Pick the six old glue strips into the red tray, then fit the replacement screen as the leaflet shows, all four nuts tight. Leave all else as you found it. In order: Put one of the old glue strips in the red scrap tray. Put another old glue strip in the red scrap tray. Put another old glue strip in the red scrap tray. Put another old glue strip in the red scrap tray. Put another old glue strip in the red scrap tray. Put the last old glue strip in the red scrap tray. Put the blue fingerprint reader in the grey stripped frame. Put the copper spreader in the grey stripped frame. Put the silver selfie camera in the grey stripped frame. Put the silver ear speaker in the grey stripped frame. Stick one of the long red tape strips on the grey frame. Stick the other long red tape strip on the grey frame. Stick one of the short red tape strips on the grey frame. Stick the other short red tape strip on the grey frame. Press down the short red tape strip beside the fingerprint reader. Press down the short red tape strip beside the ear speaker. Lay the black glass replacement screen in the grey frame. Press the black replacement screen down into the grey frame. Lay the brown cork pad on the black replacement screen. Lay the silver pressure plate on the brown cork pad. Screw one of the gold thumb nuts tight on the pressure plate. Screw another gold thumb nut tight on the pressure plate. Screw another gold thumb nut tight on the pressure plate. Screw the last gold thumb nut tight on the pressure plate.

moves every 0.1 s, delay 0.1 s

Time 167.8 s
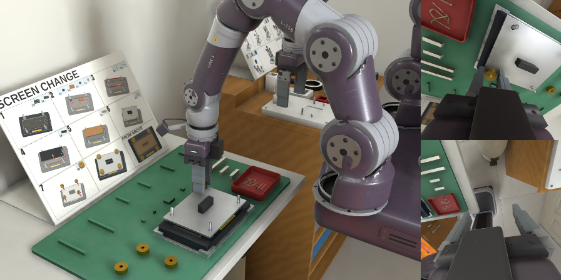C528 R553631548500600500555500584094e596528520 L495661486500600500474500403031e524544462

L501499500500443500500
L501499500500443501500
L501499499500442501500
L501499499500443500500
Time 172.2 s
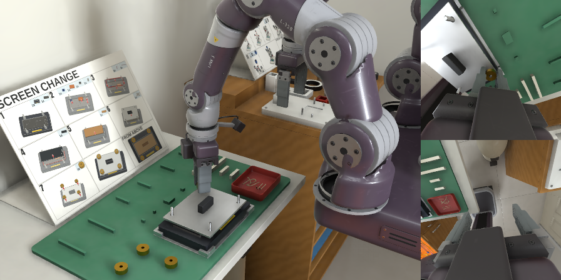C528 R553631548500600500555500584094e596528520 L495662486500600500485500599024e523544462

L500499499499558500500
L500499499499558500500
L500499499500558500500
L500499499500557500500
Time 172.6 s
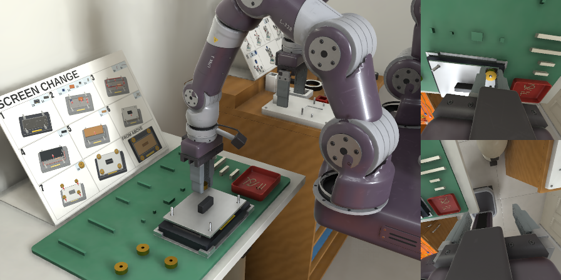C528 R553631548500600500555500584094e596528520 L495662486500600500567500574024e523544462

L500499499500557500500
L500499499500557500500
L500499499500557500500
L500499499500557500500
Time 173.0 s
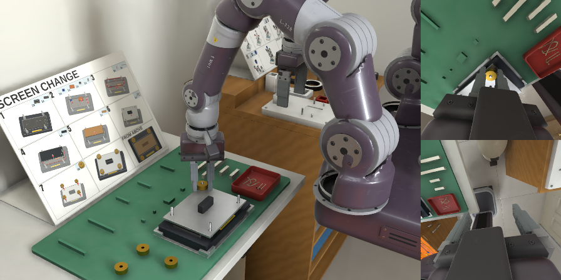C528 R553631548500600500555500584094e596528520 L495662486500600500600500495024e523544462

L500499499500557500500
L500499499500557500500
L500499499500558500500
L500499499500557501500
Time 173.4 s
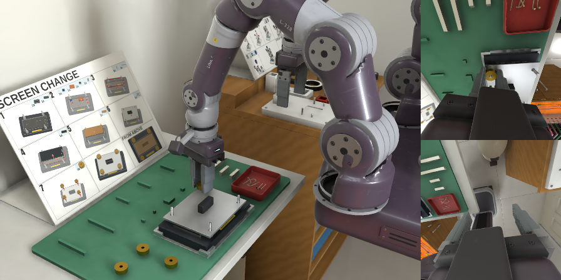C528 R553631548500600500555500584094e596528520 L495662486501600500560500420024e523544462

L500499499500557501500
L500499499500557500500
L500499499500553500510
L500499499500533500507
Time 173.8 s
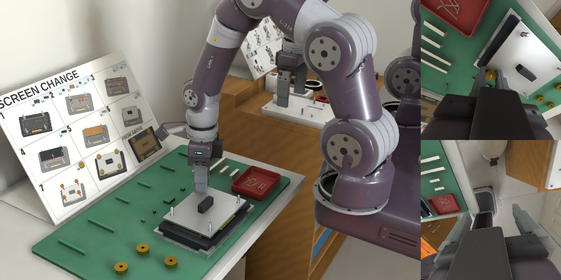C528 R553631548500600500555500584094e596528520 L495662486500600500477500403024e523544462

hold
hold
L501499500500496501500
L502499500500475501500
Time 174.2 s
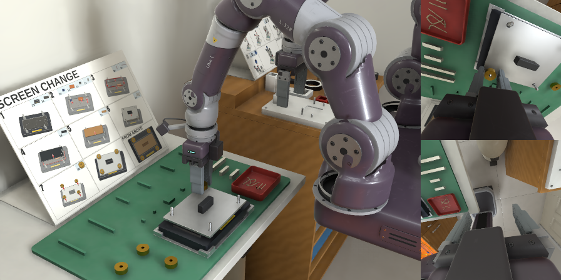C528 R553631548500600500554500584094e596528520 L495662486500600500459500409031e523544462

L501499499500454500500
L500499499500445500500
L500500500500443500500
L501500500500443500500
